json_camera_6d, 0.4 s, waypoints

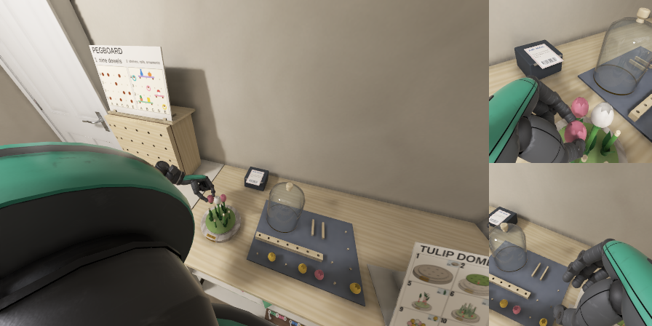R 400 113 237, -40 64 66, 30 -59 75, 30, tips 15 24 125, 21 69 126, 4 70 125, -12 70 122, -28 72 109. L -151 145 703, 51 85 11, -66 47 -58, 11, tips 14 -29 124, 15 -64 126, 7 -45 63, -10 -43 56, -22 -42 51. Base. Head 42 38. Camera 716, 0 -78 -62
{"right": {"position": [0.400, 0.113, 0.237], "rotation": [-0.868, -0.494, -0.046, 0.295, -0.588, 0.753], "gripper": 0.030, "thumb": [0.015, 0.024, 0.125], "index": [0.021, 0.069, 0.126], "middle": [0.004, 0.070, 0.125], "ring": [-0.012, 0.070, 0.122], "little": [-0.028, 0.072, 0.109]}, "left": {"position": [-0.151, 0.145, 0.703], "rotation": [0.548, -0.225, -0.806, -0.664, 0.468, -0.582], "gripper": 0.011, "thumb": [0.014, -0.029, 0.124], "index": [0.015, -0.064, 0.126], "middle": [0.007, -0.045, 0.063], "ring": [-0.010, -0.043, 0.056], "little": [-0.022, -0.042, 0.051]}, "base": [0.000, 0.000, 0.000], "head": [0.733, 0.665]}

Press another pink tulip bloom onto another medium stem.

{"right": {"position": [0.401, 0.113, 0.237], "rotation": [-0.868, -0.494, -0.046, 0.295, -0.588, 0.753], "gripper": 0.030, "thumb": [0.015, 0.024, 0.125], "index": [0.021, 0.069, 0.126], "middle": [0.004, 0.069, 0.125], "ring": [-0.012, 0.070, 0.122], "little": [-0.028, 0.072, 0.109]}, "left": {"position": [-0.152, 0.147, 0.701], "rotation": [0.548, -0.225, -0.806, -0.664, 0.468, -0.583], "gripper": 0.000, "thumb": [0.015, -0.040, 0.121], "index": [0.017, -0.052, 0.122], "middle": [0.007, -0.045, 0.063], "ring": [-0.011, -0.042, 0.056], "little": [-0.021, -0.041, 0.051]}, "base": [0.000, 0.000, 0.000], "head": [0.732, 0.665]}
